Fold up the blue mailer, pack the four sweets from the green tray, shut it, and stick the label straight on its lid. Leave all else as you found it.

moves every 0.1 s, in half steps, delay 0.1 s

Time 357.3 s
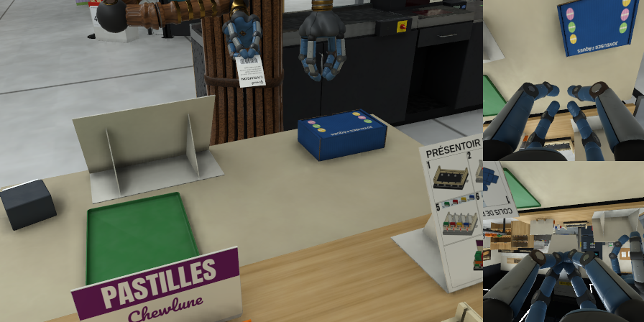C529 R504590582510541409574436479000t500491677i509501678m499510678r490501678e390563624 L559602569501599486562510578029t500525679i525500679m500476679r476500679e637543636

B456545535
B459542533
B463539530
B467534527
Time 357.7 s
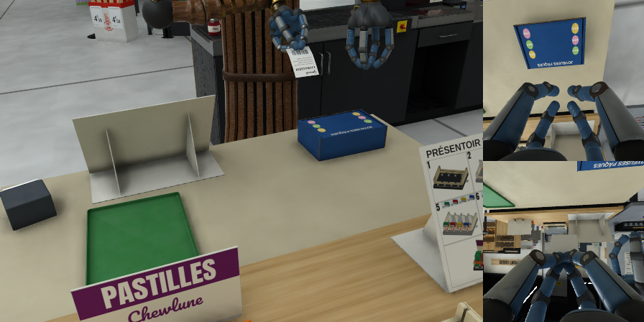C529 R543590599519541411575436487000t500491677i509501678m499510678r490501678e426563629 L599602592503599486553510584029t500525679i525500679m500476679r476500679e670543667

B472530523
B477525519
B482519514
B487513510
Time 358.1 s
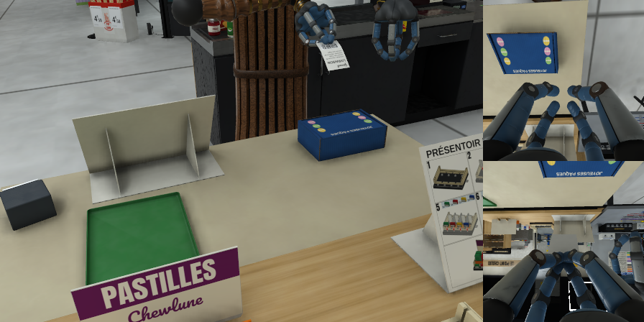C529 R566590612525541412576436492000t500491677i509501678m499510678r490501678e449563634 L622602608504599486548510587029t500525679i525500679m500476679r476500679e690543690

B493508506
hold
hold
hold
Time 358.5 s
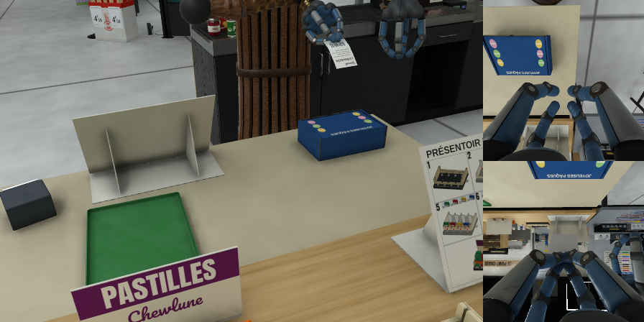C529 R571590615527541413576436493000t500491677i509501678m499510678r490501678e456563636 L627602612504599486546510588029t500525679i525500679m500476679r476500679e695543697

hold
hold
R502530504 L471526485503500501500
R500566500 L439556462
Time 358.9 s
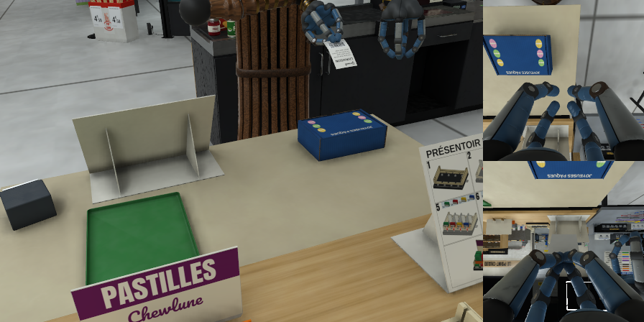C529 R571591615527541413576436493000t500491677i509501678m499510678r490501678e457563636 L627603612504599487546510588029t500525679i525500679m500476679r476500679e695543697

R498580495t501521486i464499471m500463470r537499471e497532512 L425570451504500500500
R498578495t501519487i466499473m500465472r535499473e499526512 L427568452505500502500
R500576500t501522485i462499469m501461468r538499469e500530513 L430566457505502502500
R502574504t501525482i459499464m501458463r542500464e501532513 L431564459503502501500
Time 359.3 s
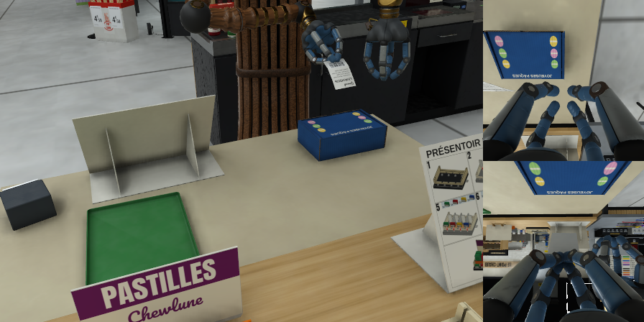C529 R571609613526541413576436493000t500491677i509501678m499510678r490500678e456569638 L611618601503600492547506588029t500525679i525500679m500476679r476500679e686550681

R502574504t501526480i457499461m501456460r543500461e501530513 L429564460503500501500
R500576500t501523483i461499466m500460465r540500466e502530514 L430564457503500503500
R501576497t501526481i457499462m500456461r543500462e503530516 L429566455503500503500
R500570500t501526481e505530515 L435562459503500501500
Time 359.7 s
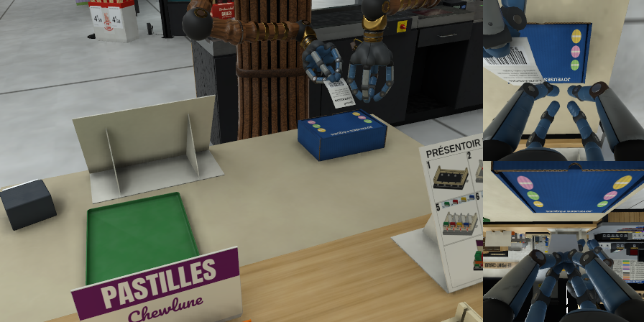C529 R572626613526540412576436493000t500491677i509501678m499510678r490500678e457577641 L596633591501600496547503588029t500525679i525500679m500476679r476500679e673558667

R498540501t501526481 L459536477
R499512503t501524483i460499465m500459464r541500465 L484510494
Rt501521486i463499470m500462469r537500470
Rt501517489i468499475m500467474r533500475
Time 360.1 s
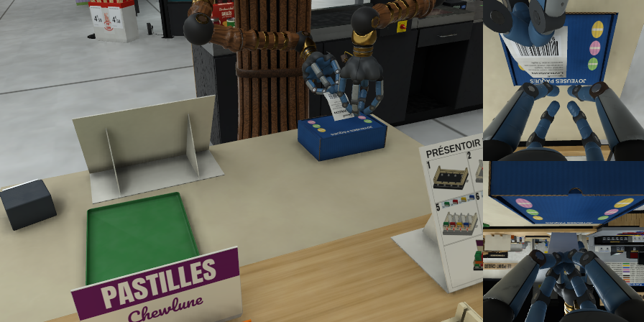C529 R572634612527541413576435493000t500491677i509501678m499510678r490500678e457581644 L589640586501600497547502588029t500525679i525500679m500476679r476500679e665562659

Rt501517489
Rm501468476
R496498500t501518488
R493498499t501518488 L496498502
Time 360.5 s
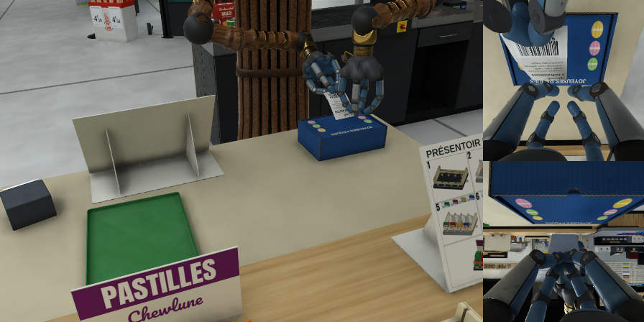C529 R573634612527541413576436493000t500491677i509500678m499510678r490500678e457581644 L589640586501600496547503588029t500525679i525500679m500476679r476500679e665562660

hold
hold
hold
R499528498
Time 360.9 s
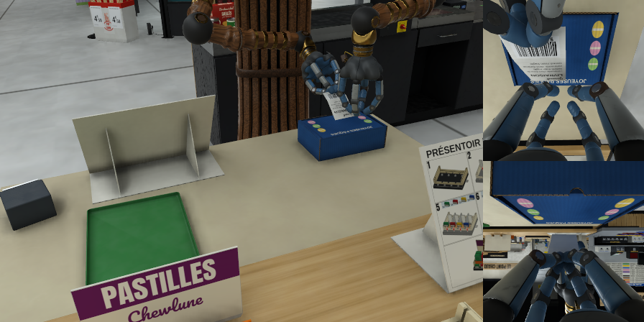C529 R572633612527541413576436493000t500491677i509500678m499510678r490500678e457581644 L589640586501600496547503588029t500525679i525500679m500476679r476500679e665562660

R498558496e505520511
R497560499503500501500t501519487i466500473m501465473r535500473e506518508
R498548501507500501500t501522485i462500469m500462469r538500469e503514507
R498534505508500503500i463500469
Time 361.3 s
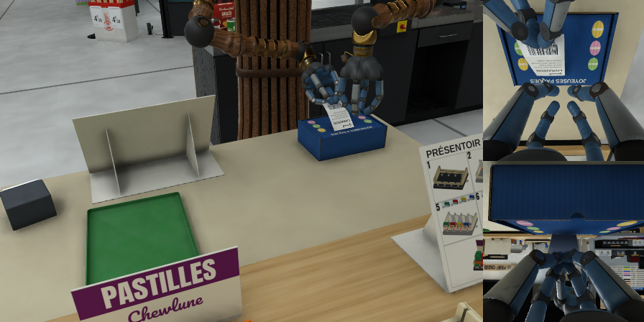C529 R572645611526542413577436492000t500491677i509500678m499510678r490500678e458584645 L589640586501600496547503588029t500525679i525500679m500476679r476500679e665563660

R495524509508500503500t501519487i466500472m501466473r534500473
R496522511510500502500t501518488i467499474m501466474r534500474
R496520511512500501500t501517489i468499475m501467476r533500476
R496516511512500503500
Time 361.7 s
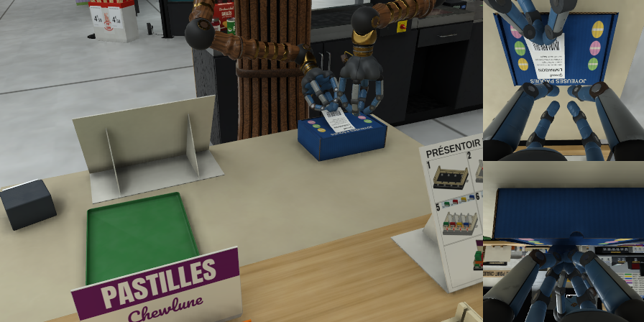C529 R572651613525548416578438488000t500491677i509500678m499510678r490500678e458586647 L589640586501600496547503588029t500525679i525500679m500476679r476500679e665563660

R495512509511498504500
R496508506
R497502503503500501500
hold
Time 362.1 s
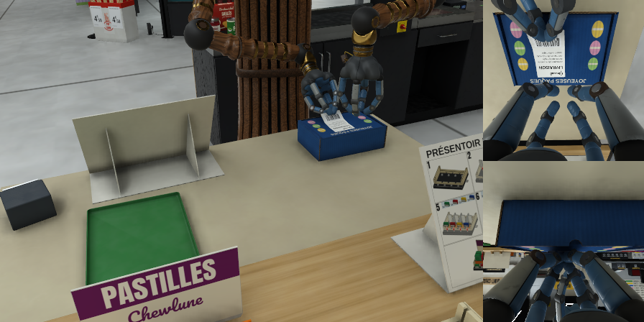C529 R571654614525554420579441485000t500491677i509500678m499510678r490500678e457587647 L589640586501600496547503588029t500525679i525500679m500476679r476500679e665563660

hold
L470526520
L442552537e472534491
Rt501518488i468500475m500467474 L441560540e473536493
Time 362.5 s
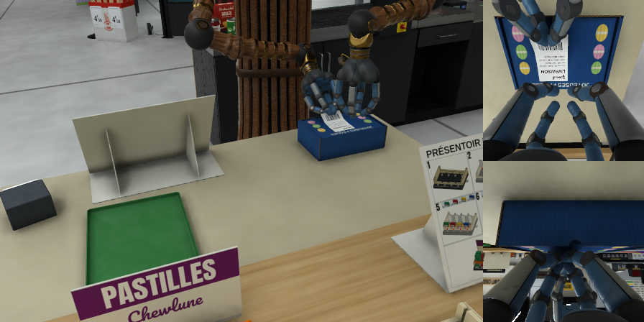C529 R571654614525554420579441484000t500491678i509500678m499510678r490500678e457587647 L585645589501600497547502588029t500525679i525500679m500476679r476500679e664564660

L457550531e477532497
L476540520e485526500
Rm501468475 L492528510
L497520503
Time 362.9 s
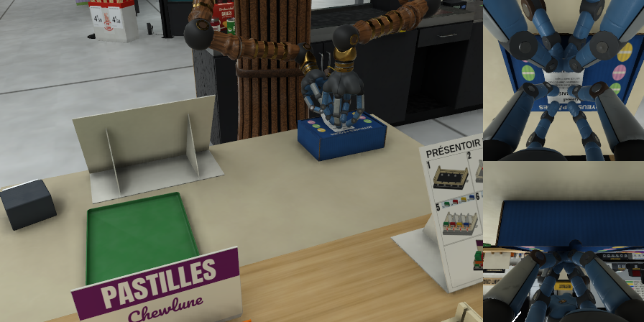C529 R571654614525554420579441484000t500491677i509500678m499510678r490500678e457587647 L577655594502600497547502588029t500525679i525500679m500476679r476500679e659571659

Rt501519487i466500473m501466473r535500473 L498520501
Rt501522485i462500468m500462469r538500469 L498518501
Rt501525482i458500463m500459464r542500464
Rt501527480i457500460m500457461r543500461 Lt500502502
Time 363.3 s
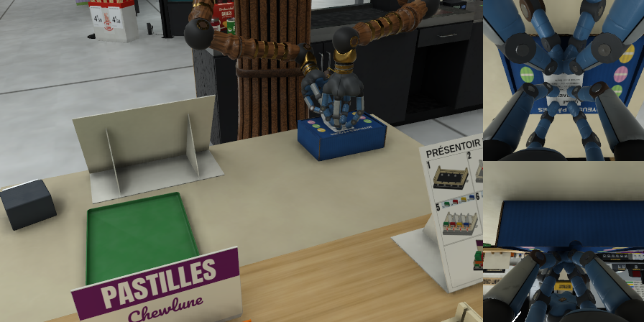C529 R571654614525554420579441484000t500491677i510500678m500510678r490500678e457587647 L577656595501600497547502588028t500523678i524500678m500476679r476500679e659572659

Rt501526481i457500461
Rt501526481 Lt500503502m499499500
hold
Li502501502m499499501
hold
Lt500504503i503501502r499499501
Lm500498501
R498498501500500500500 Lt500504503
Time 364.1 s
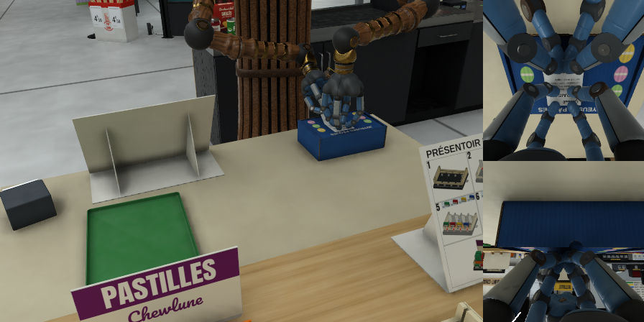C529 R571654614525555420579441484000t500491677i509500678m500510678r490500678e457587647 L577656594501600497547502588028t500523678i524500678m500476679r476500679e659572659

hold
Lt500505502i504501502
hold
R498500501 Lt500506503
hold
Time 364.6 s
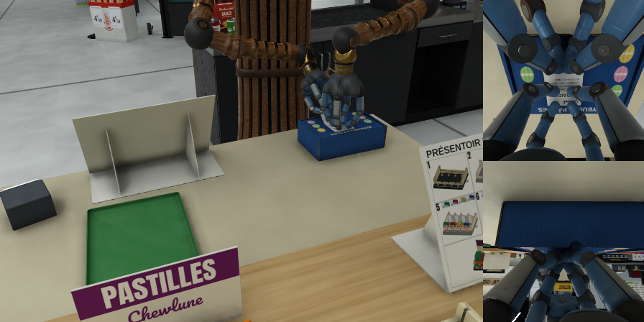C529 R571654614524555420579441484000t500491677i509500678m500510678r490500678e457587647 L577656594501600497547502588028t500524678i524500678m500476679r476501679e658572659

Lt500506503
Rt500525481i458501461m501458461r542499461 Li505501503m500498501r498498500
Rt500523482i460501464m502460464r540498464 Lm500497501
Rt500511492i480502485m502480485r520498485 Lt500507503
Rt500498500i503502501m502502500r498498500 Li506500503r500501500
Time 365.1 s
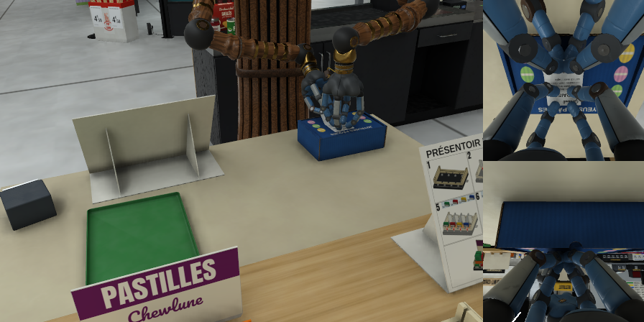C529 R571655614525555420579441484000t500491677i509500678m500509678r490500678e457587647 L577656594501600497547502588028t500524678i524500679m500476679r475499679e658572659

R498498501t500497500i504503501m503504500r496497500
Rt500496500i505503501m503504500r496497500 Lr501501500
Rt500495500i506504501m502504500r496497500
Rt500494500i507504501m502504500r496498500 Lt500507504i507500503
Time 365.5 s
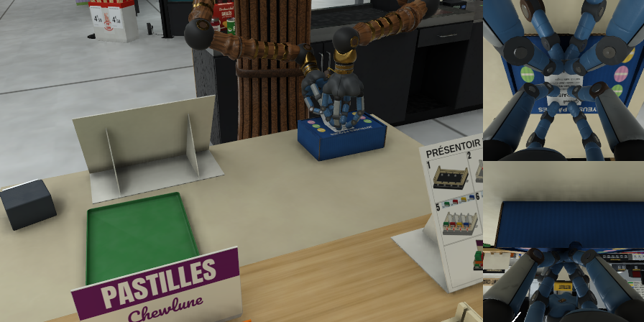C529 R571655614525555420579441484005t500489676i511500678m501513678r486499678e457587647 L577656594501600497547502588029t500524678i524500679m500475679r475500679e658572659

Rt500488502i513504502m501509501r491499501
Rt500486503i515504502m500507501
Rt500485505i515504503r495501501 Lt500508504
Rt500484506i517505504m499503500r497501500 Li507500503
